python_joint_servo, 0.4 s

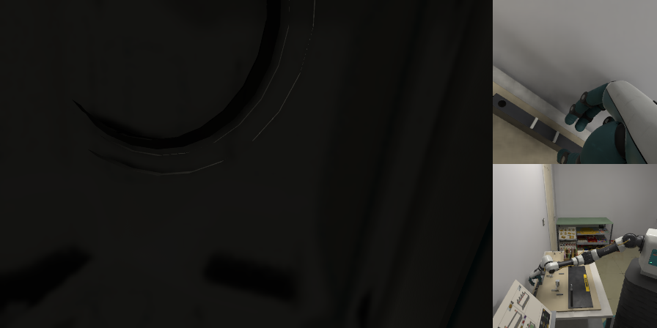R joints 28 52 59 27 -63 31, 457 -710 917, 0 0 -100, 63 -77 -1, 30, tips 15 24 125, 24 68 126, 6 68 125, -10 40 66, -21 38 60. Torso joints 369. Base. Camera -44 -16 1230, 16 -96 -24, -97 -19 14
arm.servo_j([0.484, 0.899, 1.035, 0.467, -1.101, 0.534])
arm.gripper.move(0.030)
arm.move_thumb(0.015, 0.024, 0.125)
arm.move_index(0.024, 0.068, 0.126)
arm.move_middle(0.006, 0.068, 0.125)
arm.move_ring(-0.010, 0.040, 0.066)
arm.move_little(-0.021, 0.038, 0.060)
torso.move(0.369)
base.move(0.000, 0.000, 0.000)

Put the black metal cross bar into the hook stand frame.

arm.servo_j([0.484, 0.892, 1.021, 0.456, -1.082, 0.535])
arm.gripper.move(0.027)
arm.move_thumb(0.015, 0.026, 0.125)
arm.move_index(0.024, 0.067, 0.126)
arm.move_ring(-0.009, 0.040, 0.066)
arm.move_little(-0.021, 0.039, 0.059)
